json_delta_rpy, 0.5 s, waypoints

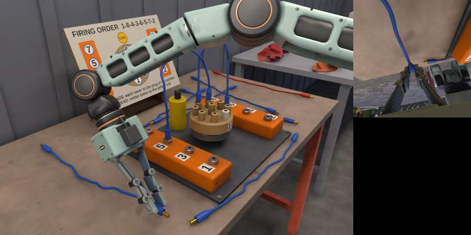R 444 318 871, -61 -1 -79, 3 -100 -1, 16. Base. Camera 94 650 1311, 58 -68 -45, -76 -65 0

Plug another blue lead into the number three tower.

{"arm": {"position": {"x": -72.5, "y": -37.8, "z": 174.4}, "rotation": {"roll": 4.8, "pitch": -12.0, "yaw": 8.5}, "grip": 0.00}, "base": {"forward": 0.0, "left": -0.2, "turn_left": 0.0}}
